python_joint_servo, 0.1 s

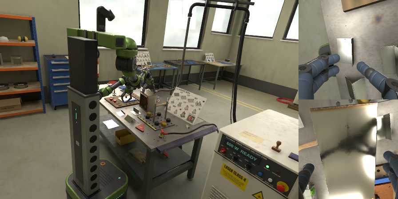R joints -30 50 51 -30 -74 -130, 716 83 967, 0 0 -100, -95 32 0, 124, tips 0 -71 145, 12 70 147, -12 70 146. L joints -9 0 116 7 -94 164, 444 162 892, -26 13 -96, 85 -43 -29, 30, tips 0 24 146, 12 -23 147, -12 -23 147. Torso joints 639. Base. Camera -761 -1147 1617, 72 59 -36, 66 -74 10
right.servo_j([-0.522, 0.865, 0.890, -0.524, -1.289, -2.271])
right.gripper.move(0.124)
right.move_thumb(0.000, -0.071, 0.145)
right.move_index(0.012, 0.070, 0.147)
right.move_middle(-0.012, 0.070, 0.146)
left.servo_j([-0.161, 0.008, 2.032, 0.120, -1.648, 2.868])
left.gripper.move(0.030)
left.move_thumb(0.000, 0.024, 0.146)
left.move_index(0.012, -0.023, 0.147)
left.move_middle(-0.012, -0.023, 0.147)
torso.move(0.639)
base.move(0.000, 0.000, 0.000)

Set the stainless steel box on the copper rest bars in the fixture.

right.servo_j([-0.525, 0.863, 0.832, -0.538, -1.242, -2.230])
right.move_index(0.012, 0.071, 0.146)
left.move_middle(-0.012, -0.023, 0.146)
